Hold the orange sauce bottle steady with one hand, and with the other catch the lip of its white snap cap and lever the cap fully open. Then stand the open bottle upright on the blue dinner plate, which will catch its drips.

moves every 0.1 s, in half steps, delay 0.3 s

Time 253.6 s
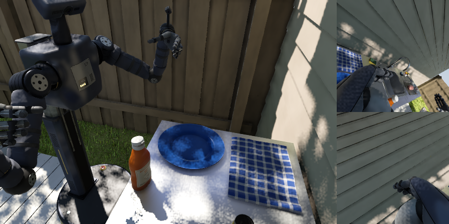C534 R427562340595512529531458415096t515488623i521606624m504606625r487607622l472604602e374645366 L490565468447504415415492553096t515512623i521394624m504394625r487393622l472396602e475635550

hold
R505508502501498502500
R512522503502494504500
R525544506503488507500
R537564509504482514500
R543578513505478515500
R545584512506478517500
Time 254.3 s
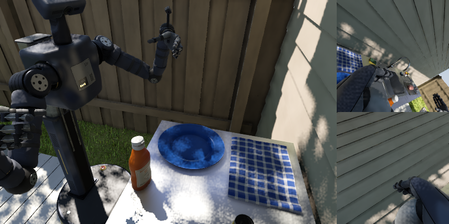C534 R429565341594513532535459416096t515488623i521606624m504606625r487607622l472604602e375647367 L490565468447504415415492553096t515512623i521394624m504394625r487393622l472396602e475635549

R546586514506478517500
R547586516506478517500t500501500i500499500m500499500r500499500
R549586515506476517500t500509501i500491501m500491500r500491500l500493504
R549584515506476517500t500508502i500495501m500495500r500493500l500495503
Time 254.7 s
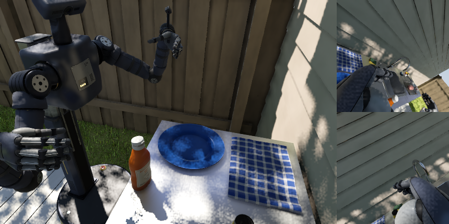C534 R438583344585522547552468421096t515488623i521606624m504606625r487607622l472604602e374652374 L490565468447504415415492553096t515512623i521394624m504394625r487393622l472396602e475635549

R547586516506478517500t500522504i500489503m500492501r500493500l500494503e505512515
R545586517506478517500t500503500i500497500m500496500e507510515
R546586519504478518500t500512501i500492501e507506510
R545586521504478518500t500493498i500502499r500499500
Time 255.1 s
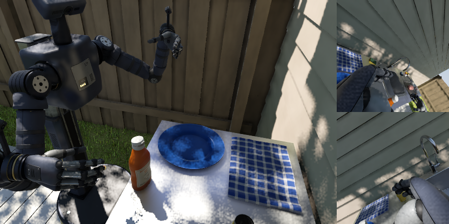C534 R448602348572530563569479431089t515496625i521599625m504600625r488599622l472599605e373656378 L490565468447504415415492553096t515512623i521394624m504394625r487393622l472396602e475635549

R541584523505478515500t500505500i500499500m500496500
R537578523505480515500t501516500i500492501m500493500
R529562520504484514500t500500499i500501500m500499500
R518542516501490508500t500489499i500504499m500503500
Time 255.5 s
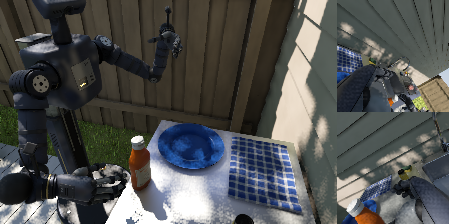C534 R458621353555536575582491444076t515503626i521594626m504596625r488597622l472597606e375658381 L490565468447504415415492553096t515512623i521394624m504394625r487393622l472396602e475635549

R509522509500494504500m500505500
R502508504i500503499
Rt500497499
hold
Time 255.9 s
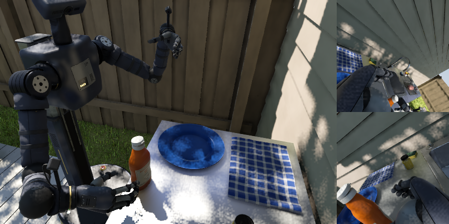C534 R463634357544537582588499453076t515503625i521594626m504594625r488597622l472597606e377658382 L490565468447504415415492553096t515512623i521394624m504394625r487393622l472396602e475635549

Rm500499500l500503499
R505504511t500508500i500491500m500491500r500491500l501496502
R511508530502502499500t500504501i500499500m500499500r500494500
R520512550t500513501i500495501m500498500r500495500l501493503
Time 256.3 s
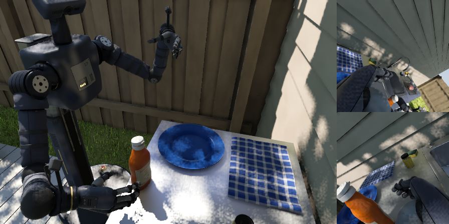C534 R463634358543538582588500453083t515498624i521596626m504596625r488597622l472597606e377658382 L490565468447504415415492553096t515512623i521394624m504394625r487393622l472396602e475635549

R530516566500502500500t500504500i500496500m500495500r500496500
R532516567t500501499i500497499m500495499l500495501
R530514561500502500500t500500499i500499499m500495500r500496500l500496501
R524510548t500509500i500492500m500489500r500489500l500489500e509516535
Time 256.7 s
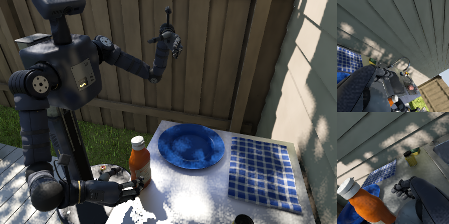C534 R466636365544537582588500452070t515507625i521591626m504592626r488590622l473592608e377661386 L490565468447504415415492553096t515512623i521394624m504394625r487393622l472396602e475635549

R515506533500502500500t500511500i500487500m500488500r500488500l500488500
R508502518t500511500i500488500m500488500r500488500l500490500
Rt500510500i500488500m500488500r500488500l499489500
Rt500501500i500499500m500499500r500499500l500497500
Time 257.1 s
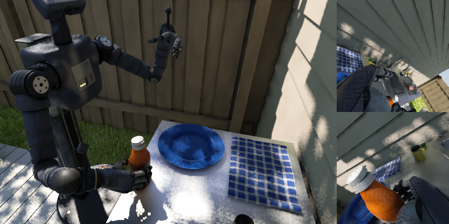C534 R472639377545537581587500451056t515512625i521584626m504581625r488581622l473582610e378665394 L490565468447504415415492553096t515512623i521394624m504394625r487393622l472396602e475635549

R500500500t501512498i500496499m500499499r500498499
Rt501524495i500493498m500498498
Rt502527494i500489498m500495498r500497499
Rt501525494m500494498
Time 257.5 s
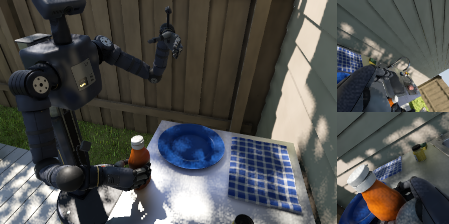C534 R473639379546537581587500451046t515514625i521575626m504574626r487573622l472572609e379665395 L490565468447504415415492553096t515512623i521394624m504394625r487393622l472396602e475635549

Rt501526494i499485497m500490498l500497500
hold
hold
R503484503 L514508496499498498500
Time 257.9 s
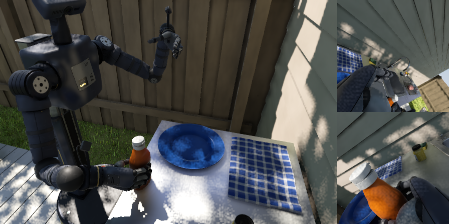C534 R473639379546537581587500451043t516518624i521576625m504576625r487574622l473573609e379666395 L490565468447504415415492553096t515512623i521394624m504394625r487393622l472396602e475635549

R508466507 L532520488497496497500
R525446522500496500500 L554534480495492498500
R542436540500490500500 L574544475494488496500
R559444557500486500500 L583550471496486495500
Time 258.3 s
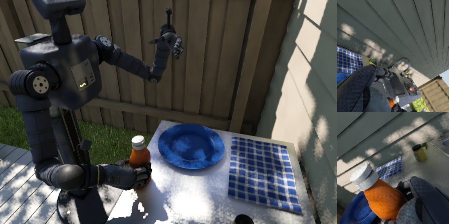C534 R474637379546537581587500451043t515517624i520576625m503575625r487574622l473571609e379665395 L492566467448504415415493552096t515512623i521394624m504394625r487393622l472396602e474635549

R569464565500484500500 L587554469496484495500e489520470
R573480568500484500500 L586554467498484496500e491516467
R573488570500484500500 L585552466500484496500e499508468
R574494572499484498500 L585550464503482497500e504502470
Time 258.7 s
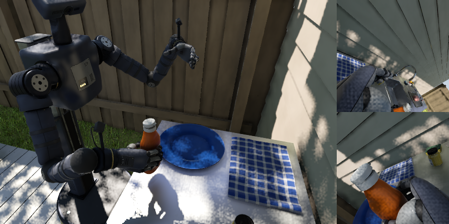C534 R484626389539538584591500458043t515517624i520575625m503575625r487574622l473571609e389662391 L509576461455503411411497545096t515512623i521394624m504394625r487393622l472396602e472640546

R574498572501486497500 L584552462505482498500e506496469
R576502571500486500500e551476510 L580552459507482497500e507492466
R573506570500484500500e549470502 L573552454509480496500
R568508563500486500500e544470495 L560548444512480497500
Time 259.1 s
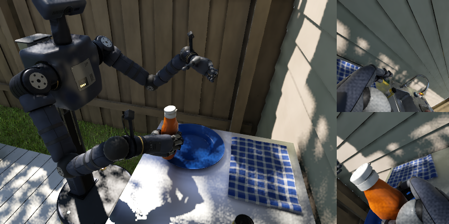C534 R500625404528537588595500470043t515517624i520575625m503575625r487574622l473571609e404658393 L529588452466504406406499534096t515512623i521394624m504394625r487393622l472396602e471642539

R561508558500488500500l499499500e538468492 L545544440514482496500e511484471
R546506543500492500500e527472488 L524530452512486497500e513482490
R528502529501496497500e518482496 L507516466506490499500e506490495
R512500512501498497500 L497504484
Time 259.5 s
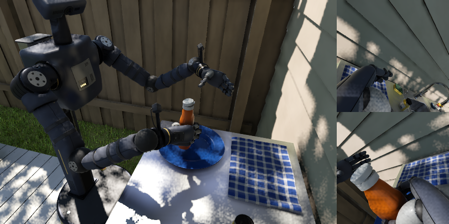C534 R516627419517537591598501481043t515517624i520575625m503575625r487574622l473571609e415652394 L544600441479513403402500521096t515512623i521394624m504394625r487393622l472396602e473640530

R502496504 L495498494502498499500
hold
L498498501500500500500
hold
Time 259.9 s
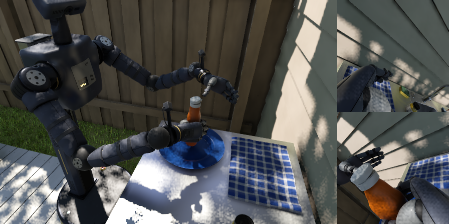C534 R522628425514537592599500485043t515517624i520575625m503575625r487574622l472571609e420647394 L547604435485517403401500515096t515512623i521394624m504394625r487393622l472396602e474637528

hold
R496494500
L496496502
hold
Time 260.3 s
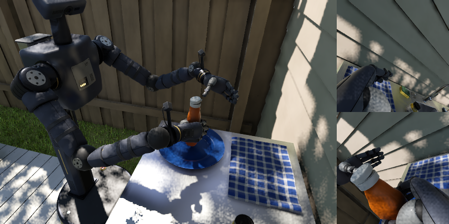C534 R522628425514537592599500485043t515517624i520575625m503575625r487574622l472571609e420647394 L546604435485517403401500515096t515512623i521394624m504394625r487393622l472396602e475637528

hold
hold
L497502484
L495506465e504492485
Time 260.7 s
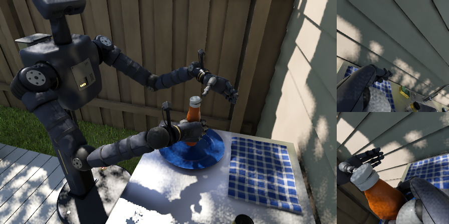C534 R521628425514537592599500485043t515517624i520575625m503575625r487574622l472571609e419647393 L546603435485517403401500515096t515512623i521394624m504394625r487393622l472396602e475637528

L492506453e508486490
L490504454e509484491
L488500464e507488492
L485498476e506492495
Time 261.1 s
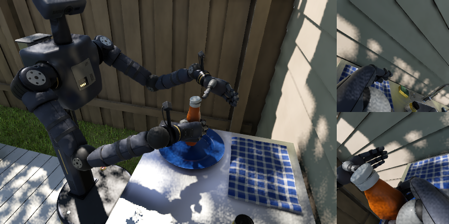C534 R521628425514537592599500485043t515517624i520575625m503575625r487574622l472571609e419647393 L546605430485517403401500515096t515512623i521394624m504394625r487393622l472396602e475636527

L486492489
L488486497
L488478499
L487472501e510486508
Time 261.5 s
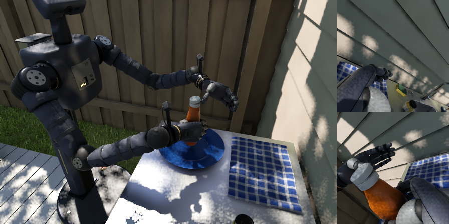C534 R521628425514537592599500485043t515517624i520575625m503575625r487574622l472571609e419648393 L543605422485518403401500515096t515512623i521394624m504394625r487393622l472396602e476634525

L486472502e515480518
L484476503e509486516
L479478503
L475482503
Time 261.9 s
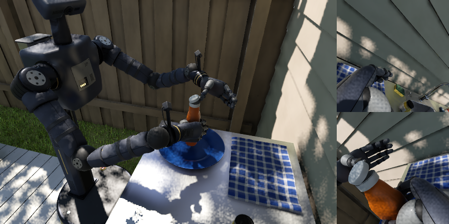C534 R521628425514537592599500485043t514517624i520575625m503575625r487574622l472571609e419648393 L541600422485518403401500515096t515512623i521394624m504394625r487393622l472396602e477632526

L470484502
L465486505
L462492504
L462500504
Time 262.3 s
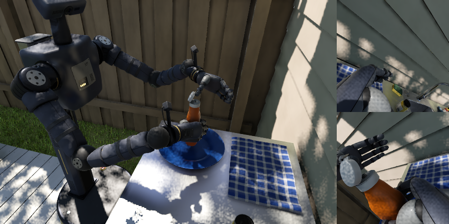C534 R521628425514537592599500485043t514517624i520575625m503575625r487574622l472571609e419647393 L537596423485518403401500515096t515512623i521394624m504394625r487393622l472396602e479631528

L465506505
L469510505
L477510504
L484510503
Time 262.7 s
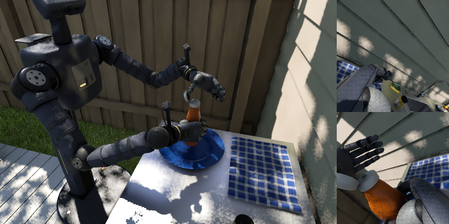C534 R521628425514537592599500485043t514517624i520575625m503575625r487574622l472571609e419647393 L529595423485517403401500515096t515512623i521394624m504394625r487393622l472396602e477634530

L489508500
L494504501
L502492499
L508482499
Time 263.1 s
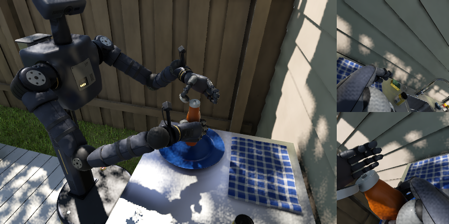C534 R521628425514537592599500485043t514517624i520575625m503575625r487574622l472571609e419647393 L525598424485517403401500515096t515512623i521394624m504394625r487393622l472396602e475637531

L506484499
hold
hold
hold
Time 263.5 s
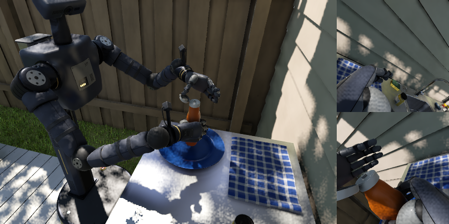C534 R521628425514537592599500485043t514517624i520575625m503575625r487574622l472571609e419647394 L526596424485517403401500515096t515512623i521394624m504394625r487393622l472396602e475636531

R498502501498500501500 L500488515
R497508503 L502478530
R498516505496500500500 L506472548
R497520508495500498500t503527493m501491497l501499500 L507472558e506490537
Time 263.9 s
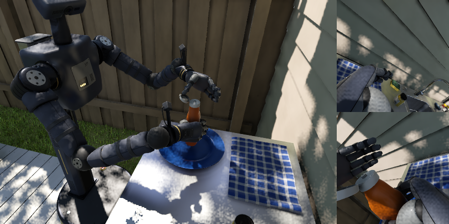C534 R521628425514537592599500485043t514517624i520575625m503575625r487574622l472571609e419647393 L526595424485517403401500515096t515512623i521394624m504394625r487393622l472396602e476636531

R496522506495500498500 L507474565e502492543
R498522505496500500500 L507478565e500492548
R499518503496500500500 L507482565e498492549
R498516501 L506486561
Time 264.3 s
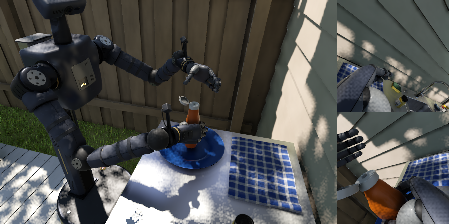C534 R521632426514540591599499485043t514517624i520575625m503575625r487574622l472571609e418649394 L528590435485517403401500515096t515512623i521394624m504394625r487393622l472396602e477634537

R498510501 L505490546
R498504501 L502492530
R497500499 L500494515
R497500499498500501500
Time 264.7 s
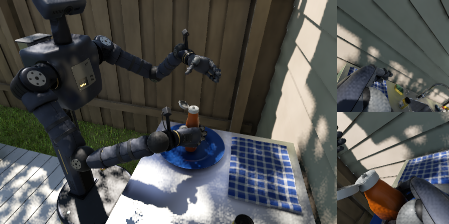C534 R521637426514542590599498485043t514517624i520575625m504575625r487574622l472571609e417650395 L530586448485517403401500515096t515512623i521394624m504394625r487393622l472396602e477632548

hold
hold
hold
hold
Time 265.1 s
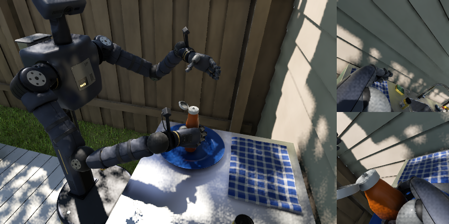C534 R521637426514542589599498485043t515517624i520575625m504575625r487574622l472571609e417650395 L530585451485517403401500515096t515512623i521394624m504394625r487393622l472396602e477631551

L500500500
hold
L499500498
hold
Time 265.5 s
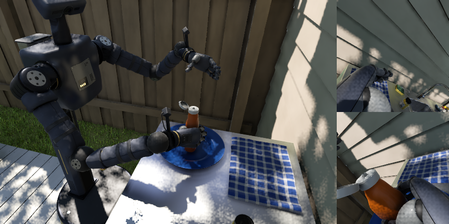C534 R521638426514542589599498485043t515517624i520575625m504575625r487574622l472571609e417650395 L530585451485517403401500515096t515512623i521394624m504394625r487393622l472396602e477631551

hold
hold
Rt501514498i500493499m500495499r500498500
Rt500501500i500499500m500499500r500500501
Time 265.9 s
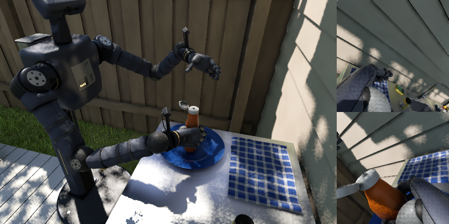C534 R521638426514542589599498485043t515517624i520575625m504575625r487574622l472570609e417650395 L530586451485517403401500515096t515512623i521394624m504394625r487393622l472396602e477631551

R500498500t500499500i500502500m500502500r500502500l500502500
R499496498t500498500i500503500m500503500r500503500l500504500
R500496496t500497500i500504500m500504500r500504499l500505500
R500496489t500493500i500507500m500507500r500509500l500512500
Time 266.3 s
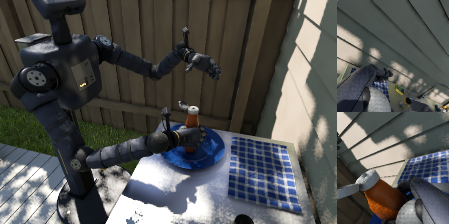C534 R521637426514542589599498485045t515515625i520576625m503575625r487574622l473570609e417650395 L530586451485517403401500515096t515512623i521394624m504394625r487393622l472396602e477631551

R496498476t500485499i500515500m500515500r500516500l500520498 L500500500
R493496461t500480500i500521500m500521500r500518500l500523495
R490486439t500480499i501520499m500522500r500522499l500518493
R487476418t500488499l500511495
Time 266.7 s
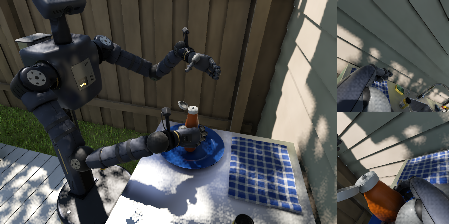C534 R521637424514542589599498485057t515510625i520582625m503582625r487582622l472581610e417650394 L530586451485517403401500515096t515512623i521394624m504394625r487393622l472396602e477631551

R486466412
R487460418i500501500
R490462439
R493470461
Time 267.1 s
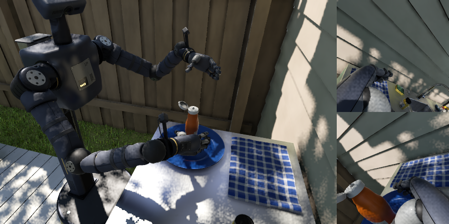C534 R518633410514542589599499485096t515488623i521605624m503606626r487606621l473602603e416647388 L530586451485517403401500515096t515512623i521394624m504394625r487393622l472396602e477631551

R497484484
hold
R500500500
hold
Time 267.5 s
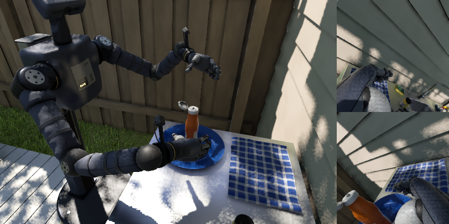C534 R516626398514543589599498485096t515488623i521604625m503606626r487607621l472604602e417641381 L530586451485517403401500515096t515512623i521394624m504394625r487393622l472396602e477631551

hold
hold
R500502500
hold
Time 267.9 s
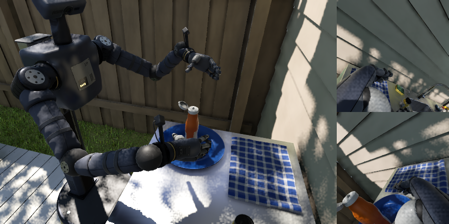C534 R516626398514543589599499485096t515488623i521604625m503606626r487607621l472604602e417640381 L530586451485517403401500515096t515512623i521394624m504394625r487393622l472396602e477631551

hold
R501500502
hold
R500500500
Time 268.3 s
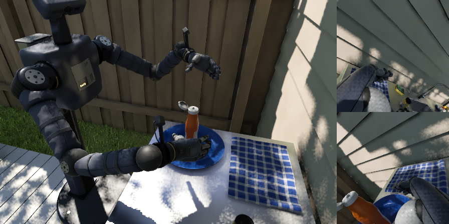C534 R516626398514543589599499485096t515488623i521604625m503606626r487607621l472604602e417640381 L530586451485517403401500515096t515512623i521394624m504394625r487393622l472396602e477631551

hold
hold
hold
hold
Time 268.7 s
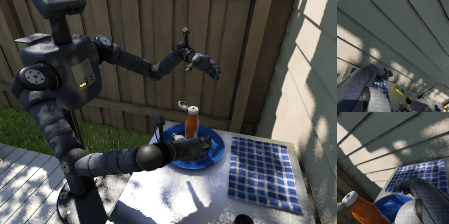C534 R517626398514543589599499485096t515488623i521604625m503606626r487607621l472604602e417640381 L530586451485517403401500515096t515512623i521394624m504394625r487393622l472396602e477631551

hold
hold
hold
hold
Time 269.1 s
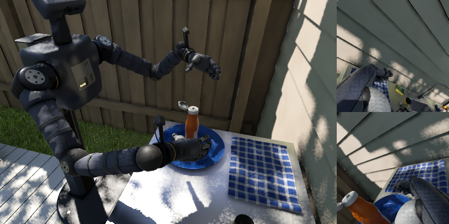C534 R517626398514543589599499485096t515488623i521604625m503606626r487607621l472604602e417640381 L530586451485517403401500515096t515512623i521394624m504394625r487393622l472396602e477631551

hold
hold
hold
hold
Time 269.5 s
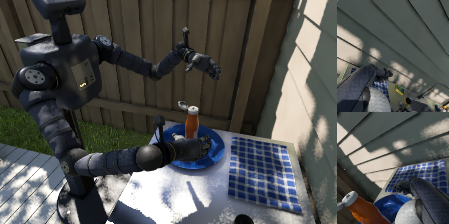C534 R517626398514543589599499485096t515488623i521604625m503606626r487607621l472604602e417640381 L530586451485517403401500515096t515512623i521394624m504394625r487393622l472396602e477631551

hold
hold
hold
hold
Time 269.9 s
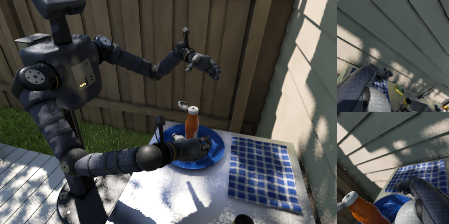C534 R517626398514543589599499485096t515488623i521604625m503606626r487607621l472604602e417640381 L530586451485517403401500515096t515512623i521394624m504394625r487393622l472396602e477631551

done
